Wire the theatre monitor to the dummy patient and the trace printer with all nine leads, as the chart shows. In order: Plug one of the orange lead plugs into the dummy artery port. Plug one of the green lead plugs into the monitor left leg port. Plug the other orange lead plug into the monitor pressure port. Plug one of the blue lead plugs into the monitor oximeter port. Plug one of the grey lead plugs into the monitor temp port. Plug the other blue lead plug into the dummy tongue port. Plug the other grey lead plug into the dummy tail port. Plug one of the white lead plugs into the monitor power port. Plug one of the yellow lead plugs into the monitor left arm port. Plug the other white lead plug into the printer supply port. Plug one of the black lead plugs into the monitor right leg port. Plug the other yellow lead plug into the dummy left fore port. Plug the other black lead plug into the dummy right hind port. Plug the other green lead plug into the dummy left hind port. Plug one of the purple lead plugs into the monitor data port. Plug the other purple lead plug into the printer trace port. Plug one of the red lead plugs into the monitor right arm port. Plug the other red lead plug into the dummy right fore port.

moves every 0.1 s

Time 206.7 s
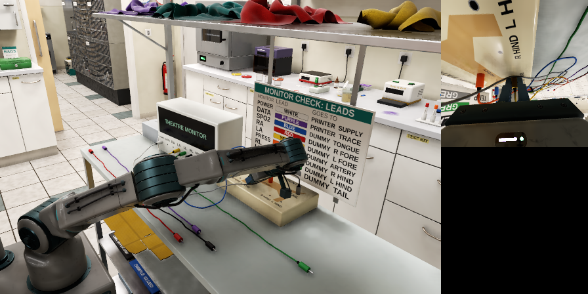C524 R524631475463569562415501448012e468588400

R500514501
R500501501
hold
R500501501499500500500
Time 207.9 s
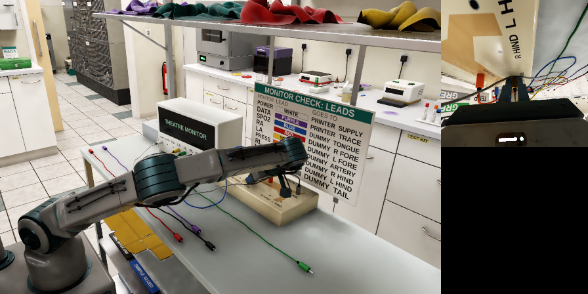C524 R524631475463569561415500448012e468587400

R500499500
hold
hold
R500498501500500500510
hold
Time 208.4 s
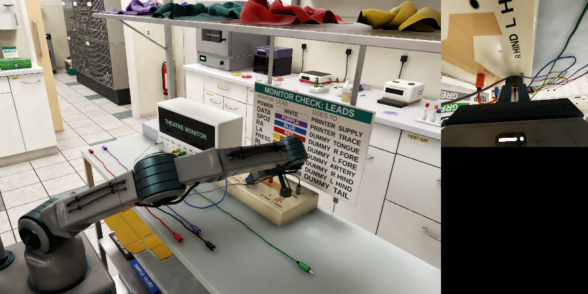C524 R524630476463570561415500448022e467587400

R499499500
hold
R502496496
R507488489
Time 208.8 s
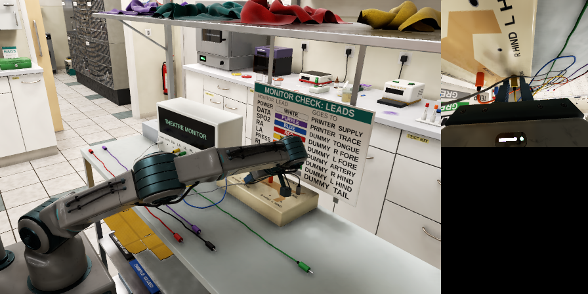C524 R524630475462570561415500448022e467587400

R508482484497499498500
R505481482491499494500
R499485482486498491500
R494490479484498490500
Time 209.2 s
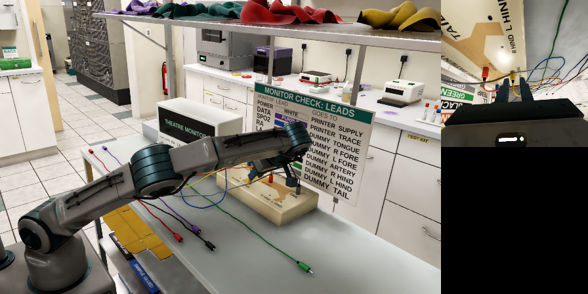C524 R527623469466576555415500447022e465582403

R490497473483498490497
R486499468483498489500e471469491
R481501463484498489500e465467487
R477502459484498489500e459465487
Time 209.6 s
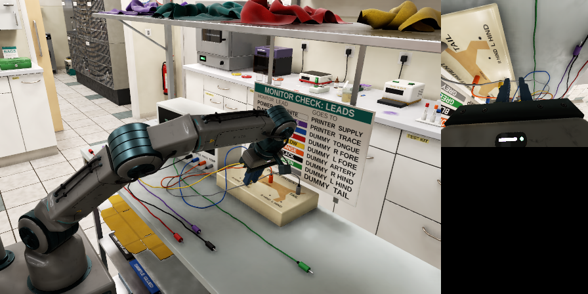C524 R521622456478592533417500444019e454569400

R474504456483498489500e454464491
R473505456483498489500e452465496
R474506459484498489500e451467502
R475506462484498489500e452470508
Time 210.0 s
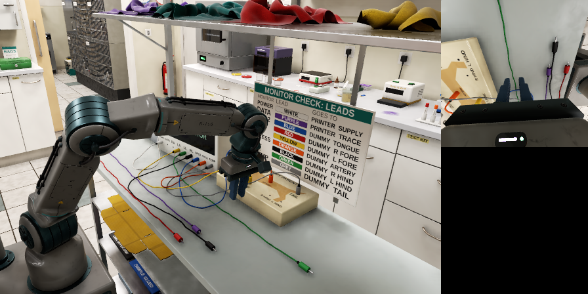C524 R512624441491599513418500442019e434555398

R478507467484498489500
R480507470484498489500
R483507475484498489500
R484507478484498489500
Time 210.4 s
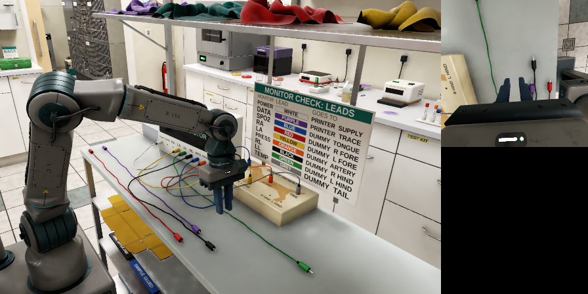C524 R503627427507599491420500440019e417546406

R488506483486498490500
R492504488490499493500
R496503493494500495500
R497503495495500496500
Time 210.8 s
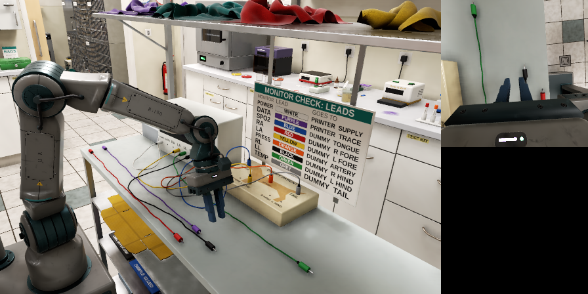C524 R499629421520595474421500439019e408542414

R496503495495499496500
R496502495495499496500
R496504493493499494500
R494507491488499491500
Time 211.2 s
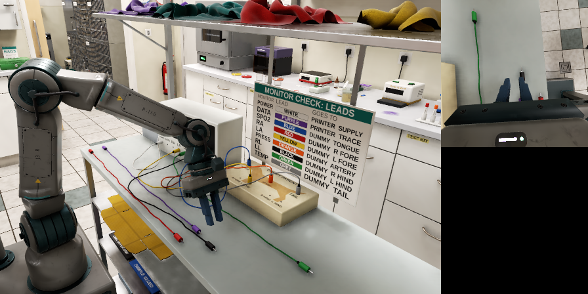C524 R498630419525592469422500438019e404541418

R493509490485499488500
R494511491485498488500
R496510493488498490500
R498508496492499493500
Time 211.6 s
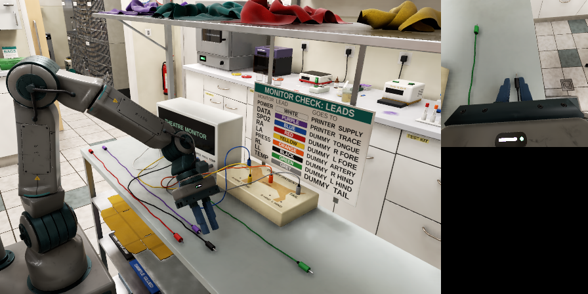C524 R495634416539579453423499436019e401540422

R500506497495500496500
R500505498496500497500
R500505498497499497500
R499505499497499497500
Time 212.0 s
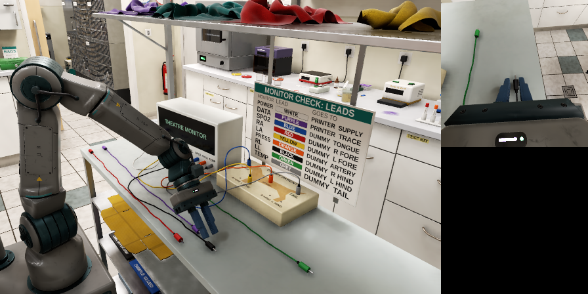C524 R495637415544572447424500435019e403541421

R500505498498500498500
hold
R500500500499500500500
hold
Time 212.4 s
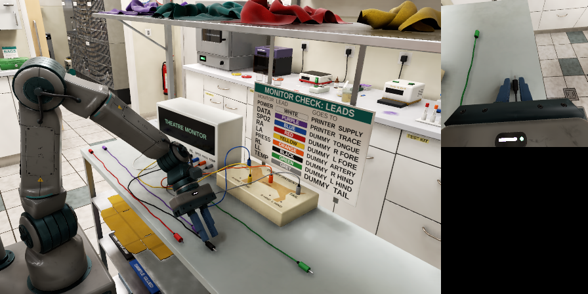C524 R495638414546571446424500435019e404541420

hold
R500501500
R500503499
R500505499501500500500
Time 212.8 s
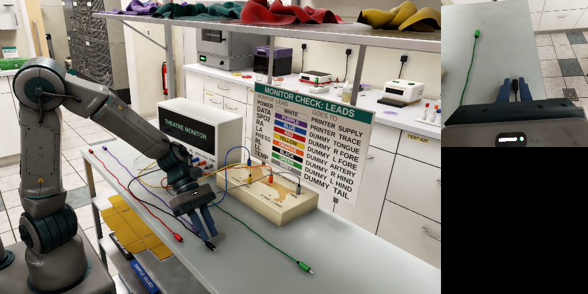C524 R495638414546570446424499435019e405541420

R500506499
R500506499
R500506500
R500506500
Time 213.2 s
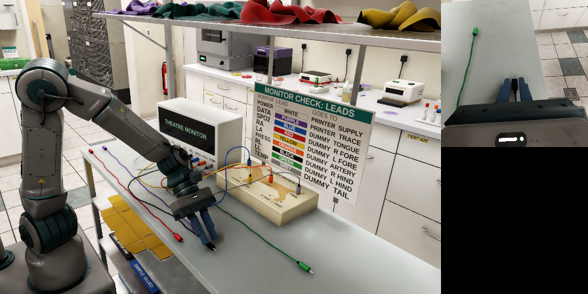C524 R495641414546571446424500435019e407542418

R500506500e507502493
R500506500e507502493
R500506499e506502494
R500506500e506501496
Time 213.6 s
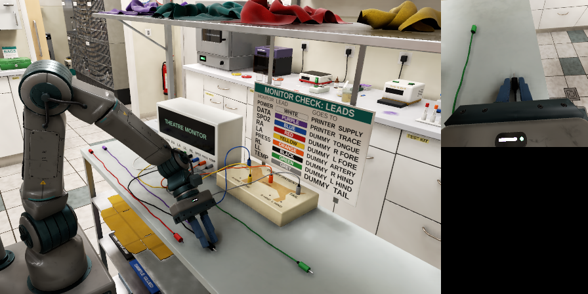C524 R495643414546571446424500435019e409542416

R500506500e507502496
R501506500
R500500500
hold
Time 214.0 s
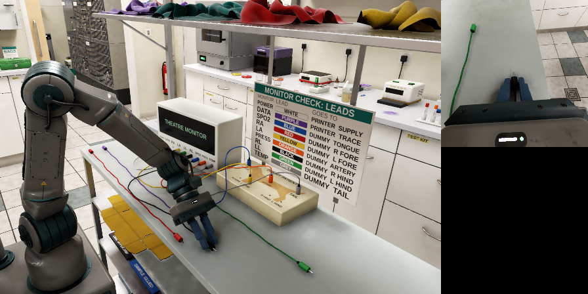C524 R495644414546571446424500435019e411543415

hold
hold
hold
hold
R500500500500500500481
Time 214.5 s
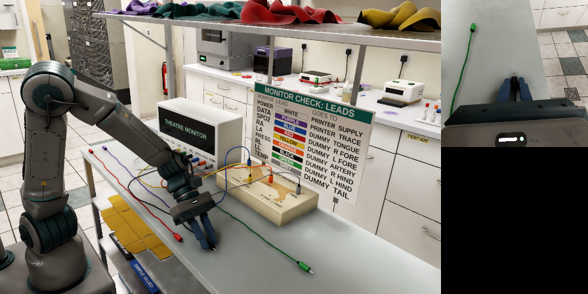C524 R495644414546571446424500435019e410543416

hold
hold
hold
R500499500501500500500
R500492499504502503500
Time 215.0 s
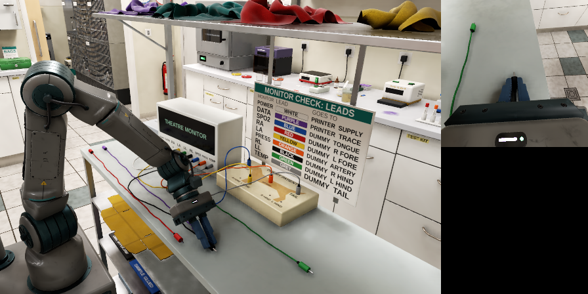C524 R495644414546571446424500435012e410542416

R499483499508503506500
R501481502512505509500
R503485505514506511500
R507489507515506512500
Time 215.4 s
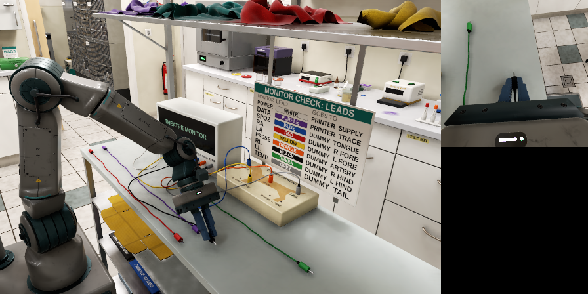C524 R495637414534582455420500440012e405541418

R509491510516506511500
R512491513517506511500
R516491516517506511500e529511469
R521490521517507510500e536515467
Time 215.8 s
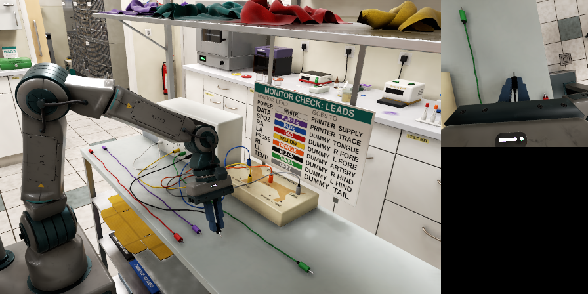C524 R500634419517595473415500447012e413544409

R525489526517507510500e541519470
R530488532517506509500e547524477
R534487535517506509500e550528483
R536487537517506508500e550530489
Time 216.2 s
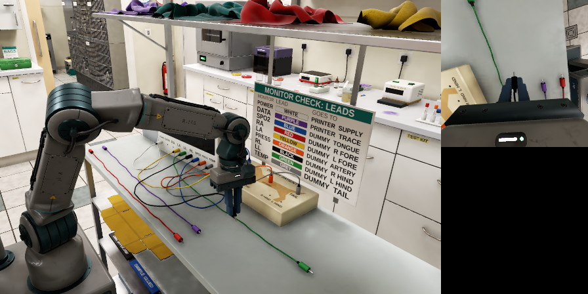C524 R511629431502600495410500455012e430553399

R535488536518507508500e547531494
R532490533518507507500e542530497
R529491530518507507500
R525493527518506506500
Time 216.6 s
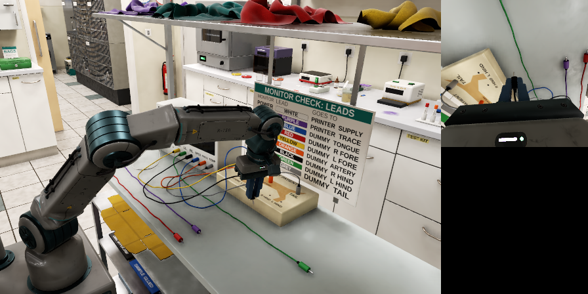C524 R525624445492598520407500464012e448565398

R522494524519506506500
R520495521519506506500
R518497518519507506500
R516499517519507505500
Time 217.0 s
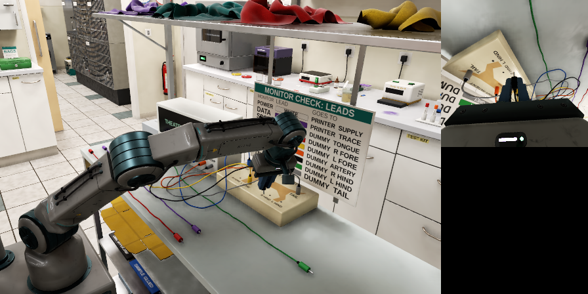C524 R533623453487588545404500472012e458575397

R514500514519507504500
R510501510514505503500e509518487
R506502506509503502500
R503502504506502501500
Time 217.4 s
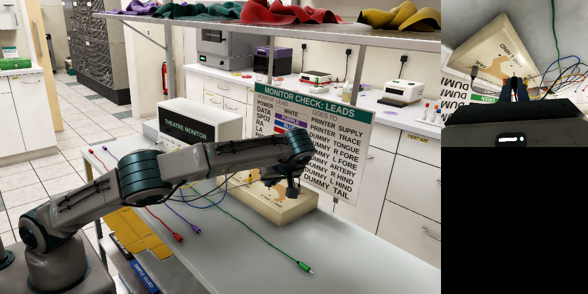C524 R537623458487577563402500479012e462582392

R502503503506502501500
R502503503506502501500
R502503503505501501500
R502501502503501501500
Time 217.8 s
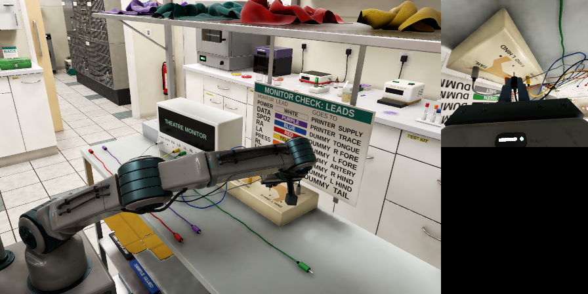C524 R538624459487571569402500482012e462585390

hold
hold
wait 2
R500502499
R500504498501500500500
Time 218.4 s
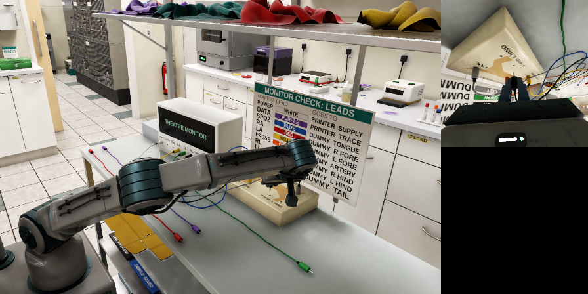C524 R538624459487571570402500482012e462585390

R500506497
R500505497
R499505497501499500500
R499506498
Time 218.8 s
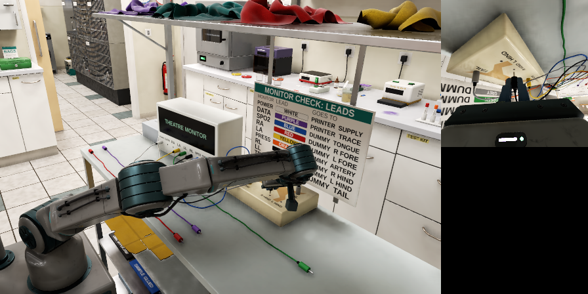C524 R538626458487570570402500482012e462586388

R500506499
R500506501
R500506501
R500507501
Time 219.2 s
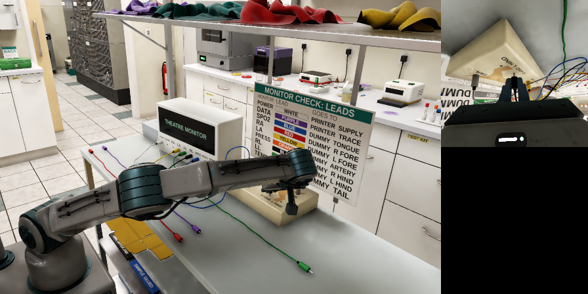C524 R538628458487569571402500482012e463587387

R500508500
R500509500
R500509500
R500511501
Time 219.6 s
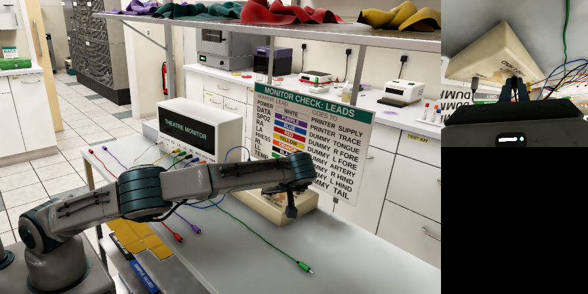C524 R538630457487569572402501482012e463587387

R500512501498500500500
R500512501
R500513501
R501501500500500500500
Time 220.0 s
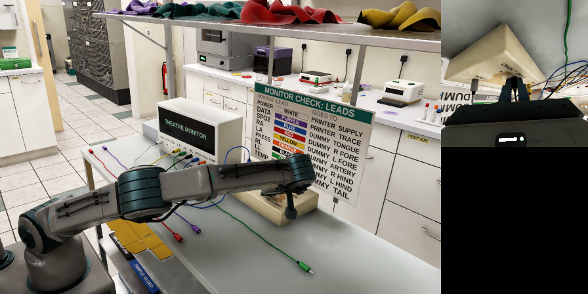C524 R538631458488569572402501482012e463588386

R501501501499500501500
hold
hold
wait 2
R500501501
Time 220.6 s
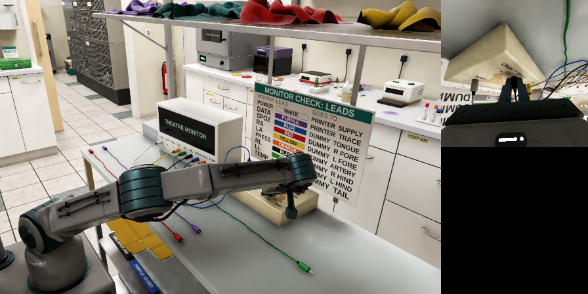C524 R538631458487569571402500482012e463587387

R500502501499500500500
R500503501
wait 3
R500501501
R500499501
